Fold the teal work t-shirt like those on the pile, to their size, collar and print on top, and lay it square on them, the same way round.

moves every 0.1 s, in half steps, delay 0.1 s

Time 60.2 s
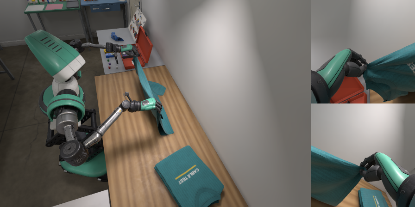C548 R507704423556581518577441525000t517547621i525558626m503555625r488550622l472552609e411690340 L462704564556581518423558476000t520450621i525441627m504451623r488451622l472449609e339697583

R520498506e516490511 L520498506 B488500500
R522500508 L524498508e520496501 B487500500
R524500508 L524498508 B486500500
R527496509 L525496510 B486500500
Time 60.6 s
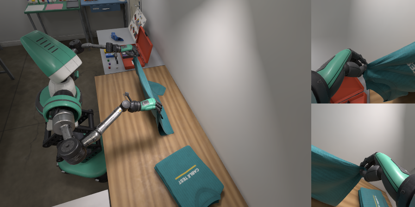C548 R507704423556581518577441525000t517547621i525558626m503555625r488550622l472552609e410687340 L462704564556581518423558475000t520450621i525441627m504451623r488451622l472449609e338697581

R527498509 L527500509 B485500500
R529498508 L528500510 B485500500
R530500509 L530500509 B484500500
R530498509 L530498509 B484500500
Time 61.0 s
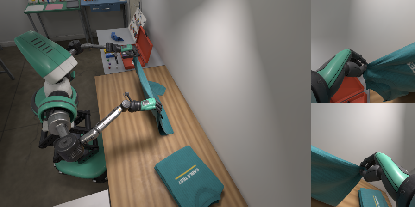C548 R507703423556581518577441525000t517547621i525558626m503555625r488550622l472552609e408683342 L462704564556581518423558475000t520450621i525441627m504451623r488451622l472449609e337697579

R530498509 L530498509 B483500500
R530498509 L531498511 B483500501
R531500511 L531498511 B483500501
R533500510e521492522 L531498511 B483500500
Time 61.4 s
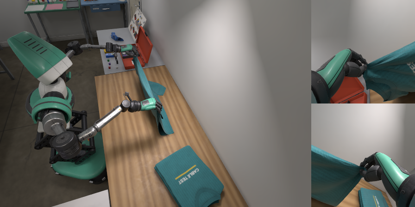C548 R507703424556581518577441525000t517547621i525558626m503555625r488550622l472552609e405679344 L462704564556581518423558475000t520450621i525441627m504451623r488451622l472449609e336697576

R533500510e520496520 L531500511 B483500500
R531498508 L533500510 B483500500
R531496508 L531498511 B483500500
R531498511 L531498511 B483500500
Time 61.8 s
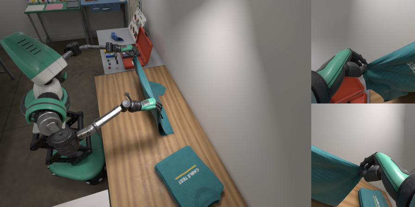C548 R507704423556581518577441525000t517547621i525558626m503555625r488550622l472552609e403677347 L462704564556581518423558475000t520450621i525441627m504451623r488451622l472449609e335697573

R531498511 L531498511 B483500500
R531498511 L531498511 B483500500
R530500509 L530498509e523494492 B483500500
R529498508 L530498509e525492491 B484500500
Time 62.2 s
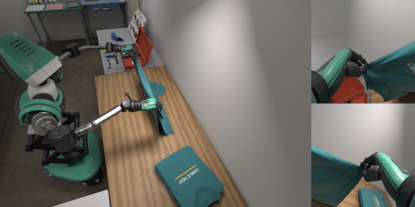C548 R507704424556581518577441525000t517547621i525558626m503555625r488550622l472552609e400675350 L462704565556581518423558475000t520450621i525441627m504451623r488451622l472449609e334698569

R529498508 L527500509 B485500500
R529498508 L527500509 B485500500
R527500509 L527500509 B486500500
R524498508 L524498508 B486500500
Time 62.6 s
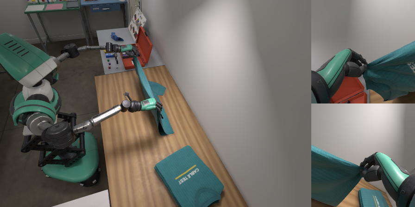C548 R507703423556581518577441525000t517547621i525558626m503555625r488550622l472552609e397674354 L462704564556581518423558475000t520450621i525441627m504451623r488451622l472449609e333697565

R524498508 L523498509 B487500500
R523498507 L522498508 B488500500
R520498506 L520498506 B489500500
R520500506 L522500508 B489500500
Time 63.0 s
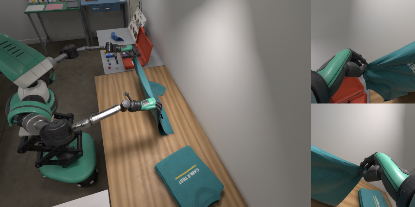C548 R507703423556581518577441525000t517547621i525558626m503555625r488550622l472552609e394673357 L462703564556581518423559475000t520450621i525441627m504451623r488451622l472449609e333697561

R518500505 L519500507 B490500500
R515498505499500498500 L515498505 B491500500
R515498505 L512498504 B492500500
R512498504 L512498504 B493500500
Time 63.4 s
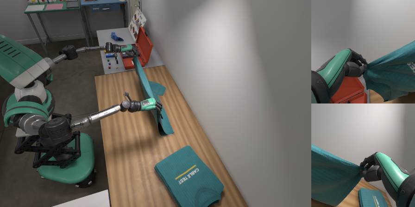C548 R507703423556581518577441525000t517547621i525558626m503555625r488550622l472552609e392673360 L462704564556581518423559476000t520450621i525441627m504451623r488451622l472449609e333696557

R509498503 L510500505 B494500500
R508500502 L509500503 B495500500
R508500502 L507500503 B496500500
R506498501
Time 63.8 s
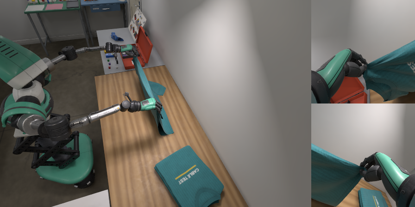C548 R507704423556581518577441525000t517547621i525558626m503555625r488550622l472552609e391673362 L462704564556581518423559475000t520450621i525441627m504451623r488451622l472449609e332696555

L503498501 B499500500
hold
hold
hold
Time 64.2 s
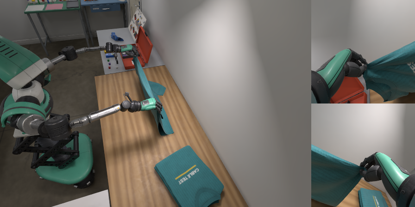C548 R507704423556581518577441525000t517547621i525558626m503555625r488550622l472552609e391673363 L462704564556581518423559475000t520450621i525441627m504451623r488451622l472449609e333696554

hold
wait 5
R491508497 L491506497
R482516495499500503500 L482514495499500503500
R477520493 L478520492
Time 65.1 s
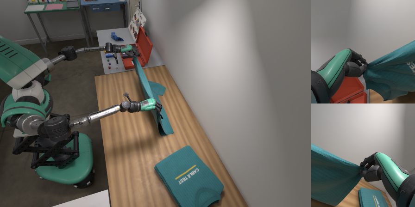C548 R506705423556581518577441525000t517547621i525558626m503555625r488550622l472552609e390673362 L461705564556581518423559475000t520450621i525441627m504451623r488451622l472449609e332697555

R476520492 L476520492
R473524491499500503500 L473524491499500503500
R473526491 L473526491
R470528491499500503500 L472528490498500504500
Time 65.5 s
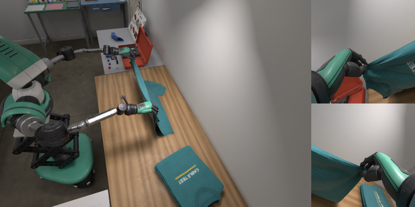C548 R501710421555582517578443526000t517547621i525558626m503555625r488550622l472552609e389675356 L456710562554582518422557475000t520450621i525441627m504451623r488451622l472449609e327699558

R467532490498500504500 L469530489
R466532488499500506500 L465530489499500503500
R464532488 L464532488499500506500
R463534486499500503500 L464534488
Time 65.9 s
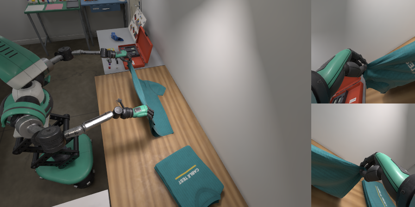C548 R494717419552584517579445526000t517547621i525558626m503555625r488550622l472552609e386678350 L449717560553583517421555475000t520450621i525441627m504451623r488451622l472449609e321701561

R464534488498500504500 L464536488498500504500
R461536487499500506500e483500478 L462536489498500504500
R459536488499500506500 L461536487499500506500
R460538485499500506500 L460536485
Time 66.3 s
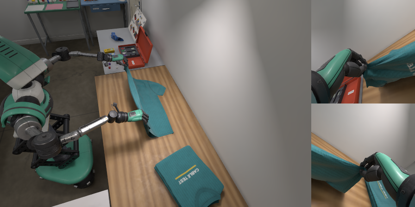C548 R486725416550585516581447526000t517547621i525558626m503555625r488550622l472552609e383680344 L441725557550585516419553474000t520450621i525441627m504451623r488451622l472449609e314704563

R460540485499500506500 L460538485499500506500e465502508
R460540485 L458538486e467498507
R458538486498500504500 L458538486498500504500
R458538486499500506500e483508480 L458538486499500506500
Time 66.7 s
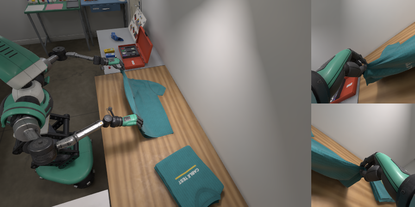C548 R477733413548587515582450526000t517547621i525558626m503555625r488550622l472552609e379683339 L432733554548587516418550473000t520450621i525441627m504451623r488451622l472449609e307704565

R458538486499500506500e480504480 L460538485499500506500
R458536486499500506500 L460538485498500504500
R457540485 L458540486499500506500
R460534485499500503500 L460534485499502506500
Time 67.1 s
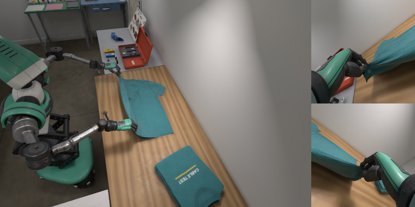C548 R468742411545588514584453527000t517547621i525558626m503555625r488550622l472552609e375686334 L423742551545588515416547473000t520450621i525441627m504451623r488451622l472449609e300706566

R460536485499500506500 L460536485
R459534488499498506500 L461534487498500504500
R461534487498498504500e485510484 L461534487499500506500
R464534488498500504500 L462534489499500506500
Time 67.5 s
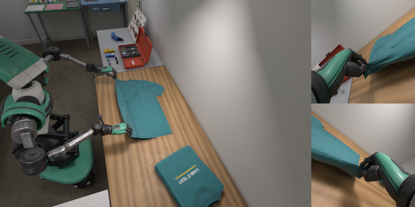C548 R459750408542590514585456528000t517547621i525558626m503555625r488550622l472552609e370690329 L414750548542590514415544473000t520450621i525441627m504451623r488451622l472449609e294706566

R464532488499500506500 L464532488498500504500
R464534488499500506500 L464532488498500504500
R466528488 L466528488499500506500
R467526490498500504500 L469528489
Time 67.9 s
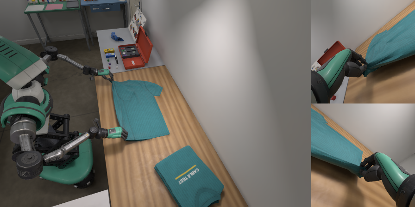C548 R451757405539591513587459528000t517547621i525558626m503555625r488550622l472552609e366693326 L406757546539591513413541472000t520450621i525441627m504451623r488451622l472449609e288705566

R470526491499500506500 L470526491498500504500
R473524491 L471524492
R473522491499500503500 L474522493499500503500
R476520492 L477518491499500503500
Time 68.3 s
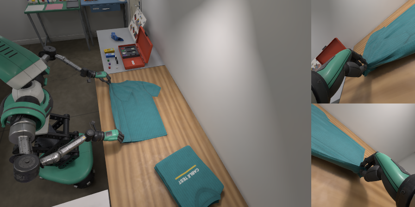C548 R445763403537592512588461528000t517547621i525558626m503555625r488550622l472552609e362696324 L399763544537592512412539472000t520450621i525441627m504451623r488451622l472449609e285705566

R480516494499500503500 L481514493499500503500
R489508498 L488510496
hold
R500500500m502490496
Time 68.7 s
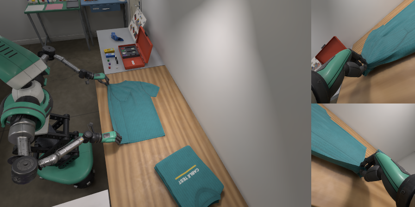C548 R441765402536593512588462528000t517547621i525558626m503555625r488550622l472552609e360698323 L396765543536593512412538472000t520450621i525441627m504451623r488451622l472449609e283704565

hold
hold
hold
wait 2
R496500498 L494502499
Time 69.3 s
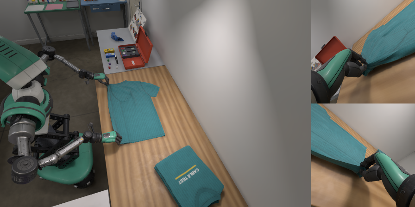C548 R441766402536593512588463528000t517547621i525558626m505555625r488550622l472552609e360698323 L396765543536593511412538472000t520450621i525441627m504451623r488451622l472449609e283704565

R491504497 L489504498
R485506495 L486506497
R482506495m500489495 L485506495
R482506495 L482506495
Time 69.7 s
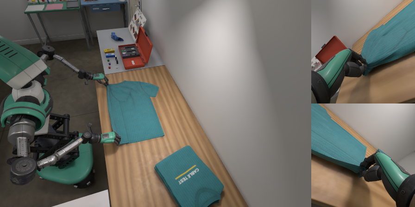C548 R439767401536593512588462528000t517547621i525558626m505555625r488550622l472552609e358699322 L394766542536593511412538472000t520450621i525441627m504451623r488451622l472449609e282704565

R482506495 L481506493
R481506493 L481506493
R481504493 L482504495
R481504493 L482504495
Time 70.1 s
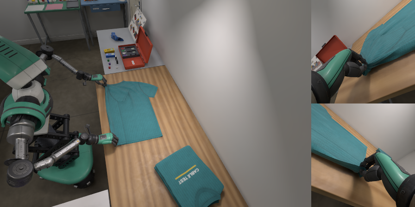C548 R435768400536593512588462528000t517547621i525558626m504555625r488550622l472552609e354701320 L390768541536593511412538472000t520450621i525441627m504451623r488451622l472449609e279703565

R482504495 L482504495
R485504495e480516494 L485504495
R488502496e481516496 L488502496
R493500497
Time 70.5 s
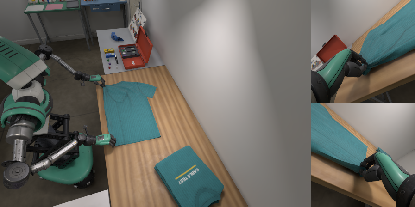C548 R432769399536593512588462528000t517547621i525558626m504555625r488550622l472552609e350704319 L387769540536593511412538472000t520450621i525441627m504451623r488451622l472449609e277702565

L497498499
R498502501498500501500
R500500500
hold
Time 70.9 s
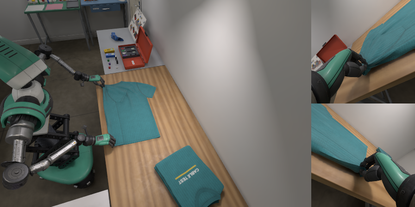C548 R431769399535593511588463529000t517547621i525558626m504555625r488550622l472552609e348705318 L386769540536593511412538472000t520450621i525441627m504451623r488451622l472449609e277701565

hold
Rt503527485i495478491
Rt501519490i495483493m500492496r500502500l500502500 Lt499484491i495519492m500502499r500498500l500498500
Rt500503499i498492497m500498499r499505500l500505500 Lt497500499i496510496m500496501r500494500l500495500
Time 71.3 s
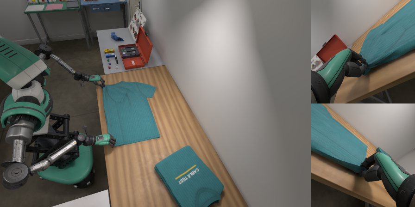C548 R431769399535593511588463529000t516547621i520559626m504555625r488550622l472552609e348705318 L386769540536593511412538472000t520450621i525441627m504451623r488451622l472449609e277701565

Rt499491503i502497499m500502500r500507500l500506500 Lt496512503i497503498m500492502r500492500l500491500
Rt499489503r500506500l500506500 Lt496514504m500491503l500493500
Rt498489503m500502500 Lt496515504m500492502
Rt499492501i500500499m500502500r500503500l500503500 Lt498511502i499499500m500494501r500496500l500496500
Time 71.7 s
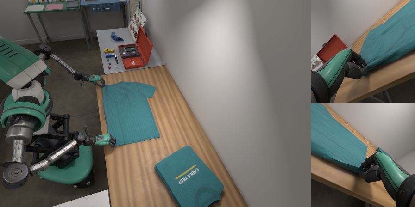C548 R431769398535593511588463529003t515539624i521557626m504557625r488557622l473558609e348705318 L386769540536593511412537472003t516461624i521443625m504443625r488443622l472441609e277701565

R498498501i500503500m500503500r500503500l500504500 Lt500505500i500497500m500497500r500496500l500496500
Rt500498500 L498498501t500501500m500499500
Li500498500
Rt501499500i500503500m500502500r500502500l500502500 Lt500502500i500496501m500498500r500497500l500497500
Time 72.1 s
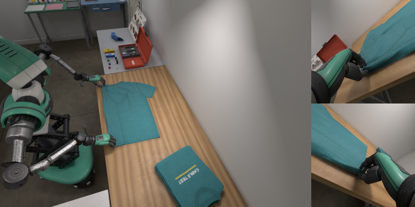C548 R431769399535593511588463529011t514533625i521559625m504559625r488560622l472562609e348705318 L386769540536593511412537471013t515468624i521441625m504439625r488440622l472437609e276701565

R500498500t500498500i500503500m500503500r500503500l500503500
Rt500499500i500502500m500502500r500502500l500502500 L499498498i500497500
Rt500496500i500505500m500505500r500505500l500504500 Lt500504500i500496500m500496500r500496500l500496500
R499498498t500498500i500502500m500502500r500502500l500501500 Lt500501500i500498500m500498500r500498500l500498500
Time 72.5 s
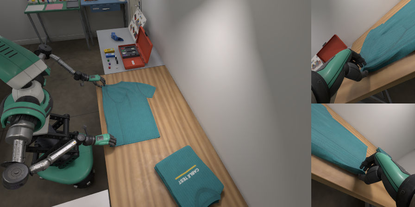C548 R431769399535593511588463529016t515531625i521562625m504562625r488563622l472565609e348705318 L386768540536593511412537471017t515470624i521437625m504437625r488437622l472435609e276701565

R497496499t500494500i500506500m500506500r500506500l500506500 L500498500t500505500i500495500m500494500r500494500l500495500
Rt500498500i500501500m500501500r500501500l500502500 Lt501502500i500498500m500498500r500498500l500498500
R500498500t500493500i500506500m500506500r500506500l500507500 L499496498t501507500i500494500m500494500r500494500l500494500
R500498500t500499500i500501500m500501500r500501500l500501500 Lt500502500i500498500m500499500r500499500l500499500
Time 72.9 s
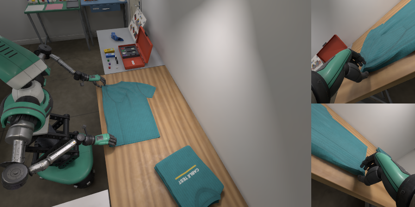C548 R431768399535593511588463529025t515527625i521567625m504567625r488567622l472570609e347706318 L386768540536593511412537471026t515474625i521433625m504433625r488432622l472430609e276701565

Rt500494500i500506500m500507500r500507500l500506500 Lt500506500i500494500m500494500r500494500l500494500
Rt500494500i500506500m500506500r500506500l500505500 L498498501t500505500i500495500m500495500r500495500l500495500
R500498500
hold
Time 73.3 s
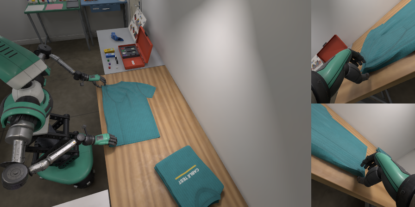C548 R431768399535593511588463529038t515521625i521574625m504574625r488574622l472576609e347706318 L386768540536593512412537471038t515480625i521426626m504427625r488426622l472424610e276701564

hold
Rt501499500i500501500m500501500r500501500l500502500 Lt500502500i500499500m500498500r500499500l500498500
Rt501497500i500503500m500503500r500503500l500503500 Lt500503500i500497500m500497500r500497500l500497500
Lm500497500
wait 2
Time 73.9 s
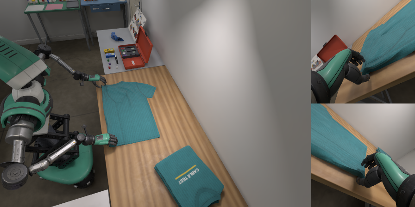C548 R431768399535593511588463529046t515516625i521578625m504578625r488578622l472580609e347706318 L386768540536593511412537471046t515483625i521423626m504423625r488422622l472420610e276701564

hold
R498486497 L497486499
R497472495l500501500 L497470499499500503500t500501500l501499500
R496466498499500503500 L497460502
R499464498e485512498 L497460502498500504500
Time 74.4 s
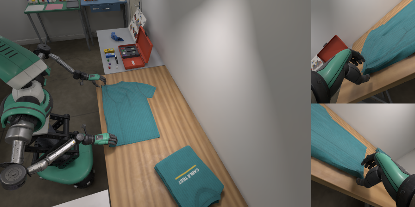C548 R431765398535593511588463529047t515516625i521578625m504578625r488578622l472580609e345707317 L385765540535593511411537472046t515484625i521423626m504422625r488422622l472420610e275700564

R501460497498500504500e487512499 L501458502499500506500
R503456498499500506500t500499500r500501500 L504454502499500506500i500499500m500499500r500499500
R507454500499500506500 L509450503497500507500
R513450501499500506500 L515446505498500508500
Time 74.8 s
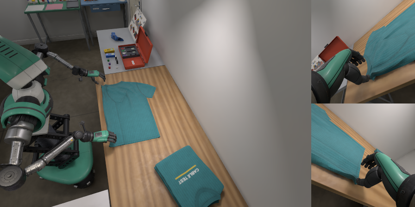C548 R431757398532594510590466529047t515516625i521578625m504578625r488578622l472581609e342709317 L385756540532594510410533471047t515484625i521422626m504422625r488422622l473419610e272697564

R519450504497500507500 L522444508498500508500
R525450505497500509500i500501500m500501500l500501500 L529444508495500508500t500501500l500499500
R531448508497500509500 L535444511497500509500
R535446511497500507500 L541444512497500509500
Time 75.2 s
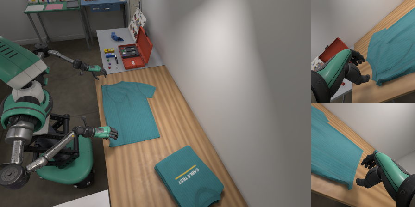C548 R434746398527596509591471529048t515515625i521578625m504578625r488579622l472581609e347705318 L389744541526596508408527471048t515485625i521422626m504421625r488421622l473419610e276698564

R538448511497500507500 L544446512497500509500
R541450512498500508500 L545450514497500509500i500499500m500499500r500499500e555504508
R544452512498500508500 L545454514498498508500e560498504
R544456512498500508500 L544458512497498507500
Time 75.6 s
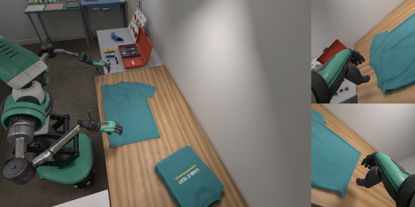C548 R441736400522597507593477530049t515515625i521579625m503579625r488579622l472581609e357695321 L397734543520598506407521471049t515485625i521422626m504421625r488421622l473418610e287700566

R541462512497500509500 L544464510497500509500
R541460512495500508500t500499500i500501500m501501500r500501500l500501500 L548464508498500508500t500501500
R542464514495500508500 L550468504497500507500
R542466514498502508500 L552470503497500507500
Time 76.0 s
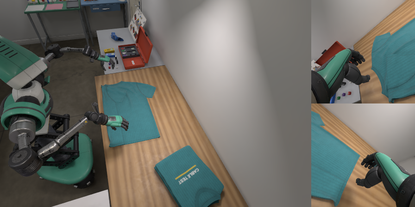C548 R451726403514599504594485531049t515515625i521579625m504579625r488579622l472582609e366685328 L408724546512599504405513470050t515485625i521421626m504420625r488420622l473418610e301700566

R542470514498502508500 L552472500498500508500
R542472514497500507500 L551474498499500506500i500499500r500499500l500499500
R542474514497500507500 L551478498499500506500
R542476514497500507500e530480540 L550482496499498506500
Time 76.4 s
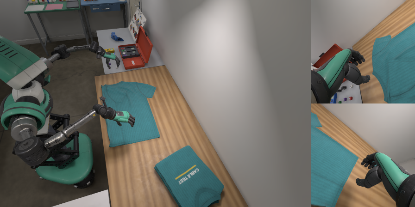C548 R460719406508600502595492530050t515514625i521580625m504580625r488580622l472582609e373676336 L419718546506600502405507470050t515486625i521421626m504420625r488420622l473418610e315699563

R537480514499500506500e528488537 L547484496499498506500
R535484511499500506500t500499500r500501500 L544486498499500506500t500501500m500499500
R533486510499500506500 L539488498498500504500
R527488509498500504500 L534492497499500503500
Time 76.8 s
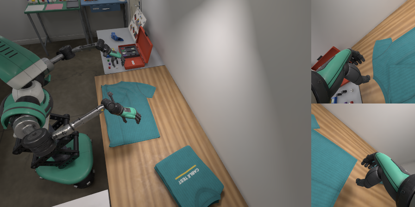C548 R468715409503600501595497530050t515514625i521580625m504580625r488580622l472582609e380672344 L429715545501600501405502470051t515486625i521420626m504420625r488419622l473418610e328697557

R515492505 L519496497
L506498498500500500500
hold
hold
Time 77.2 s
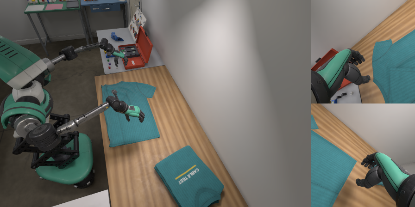C548 R472714410501600500595500531051t515514625i521580625m504580625r487581622l472582609e382671349 L434714545500600500405500470052t515487625i521420626m504420625r488419622l473418610e333695554

L498498501
B503499500
B507498500
B512497500
